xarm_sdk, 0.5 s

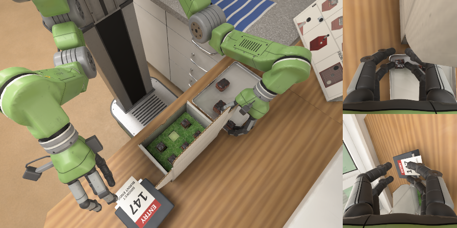R 520 -394 188, 59 -16 -79, -76 21 -61, 32, tips 18 -24 146, 18 24 147, -18 24 147, -18 -24 147. L 599 -2 37, -10 -49 -86, -100 6 8, 19, tips 18 18 147, 18 -17 146, -18 -19 147, -18 19 147. Base. Camera 653 -288 652, -33 26 -91, 69 72 -4
right.set_servo_cartesian([519.9, -394.2, 188.1, -142.2, 0.1, -105.2])
right.set_gripper_position(215)
right.move_thumb(18.4, -24.3, 146.4)
right.move_index(18.4, 23.6, 146.9)
right.move_middle(-18.4, 23.6, 146.9)
right.move_ring(-18.4, -23.6, 146.9)
left.set_servo_cartesian([598.7, -1.9, 36.9, 174.9, -29.9, -90.8])
left.set_gripper_position(128)
left.move_thumb(18.4, 17.8, 146.8)
left.move_index(18.4, -17.3, 146.3)
left.move_middle(-18.4, -18.9, 146.8)
left.move_ring(-18.4, 19.4, 147.3)
base.move(0.0, 0.0, 0.0)

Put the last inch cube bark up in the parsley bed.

right.set_servo_cartesian([520.1, -394.3, 188.0, -142.2, 0.1, -105.2])
right.set_gripper_position(216)
right.move_thumb(18.4, -24.3, 147.2)
right.move_index(18.4, 23.9, 147.0)
right.move_middle(-18.4, 23.9, 147.0)
right.move_ring(-18.4, -23.9, 147.0)
left.set_servo_cartesian([599.3, 34.1, 71.7, 174.9, -29.4, -94.2])
left.move_thumb(18.4, 17.8, 146.9)
left.move_index(18.4, -17.2, 146.4)
left.move_middle(-18.4, -14.5, 146.6)
left.move_ring(-18.4, 14.2, 146.2)
base.move(0.2, 0.2, 0.0)
